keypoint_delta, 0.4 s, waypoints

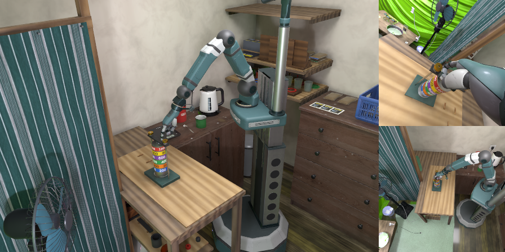R -136 830 1499, 7 100 4, -87 8 -49, 0, tips 33 78 95, 29 114 119, 5 40 64. Base. Camera 1116, -2 46 89, 100 5 0

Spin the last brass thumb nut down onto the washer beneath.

R526500503500500501500500500t500500500i500495502m500500501 B500500500
